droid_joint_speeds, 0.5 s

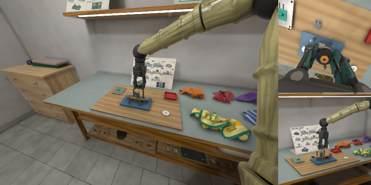R joints 147 17 33 98 -33 -64 61, 729 -87 143, 0 1 -100, -40 -92 -1, 47. Torso joints 397. Base. Head -7 32. Camera 138 -11 467, 84 -10 -54, -12 -99 0

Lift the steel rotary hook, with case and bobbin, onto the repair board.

[-0.22, 0.08, -0.10, -0.19, -0.12, 0.02, -0.17, 0.63, -0.001, 0.000, 0.000, 0.000, 0.00, 0.00]
